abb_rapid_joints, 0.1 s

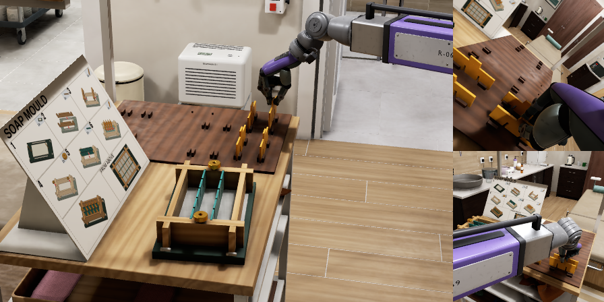R joints 46 87 71 20 -54 -34, 545 -414 85, 0 0 -100, 95 -31 0, 0, tips 16 41 122, 22 56 121, 4 57 121, -8 31 78, -18 32 70. Torso joints 699. Base. Camera 880 1364 851, -11 -89 -45, -99 11 1
MoveAbsJ [45.7,86.6,70.5,20.0,-54.5,-34.4], vmax, fine, tool0;
g_MoveTo 0.5;
Set_thumb [16.0,41.2,121.6];
Set_index [21.9,56.4,121.5];
Set_middle [3.9,56.8,121.2];
Set_ring [-8.4,31.1,78.4];
Set_little [-18.3,32.1,70.4];
Set_torso [698.7];
Set_base [0.0,0.0,0.0];

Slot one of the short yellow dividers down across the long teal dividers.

MoveAbsJ [42.4,91.0,58.9,14.2,-56.4,-23.8], vmax, fine, tool0;
g_MoveTo 0.0;
Set_thumb [16.1,47.2,118.5];
Set_index [21.7,52.9,120.4];
Set_middle [4.1,54.5,120.3];
Set_ring [-9.3,31.0,78.1];
Set_little [-18.1,32.2,71.0];
